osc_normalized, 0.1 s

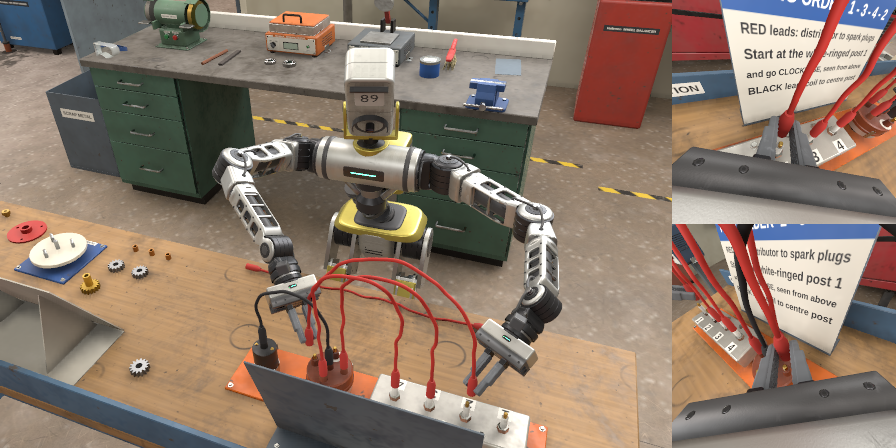R 653 45 175, 63 59 -50, 68 -73 0, 17. L 668 397 168, 73 -47 -50, -54 -84 0, 17. Base. Camera 1431 411 1070, -76 -29 -58, -33 94 -3

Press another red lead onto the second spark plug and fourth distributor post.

[0.000, 0.000, 0.000, 0.000, 0.000, 0.000, 1.00, 0.000, 0.000, 0.000, 0.000, 0.000, 0.000, 1.00, 0.000, 0.000, 0.000]
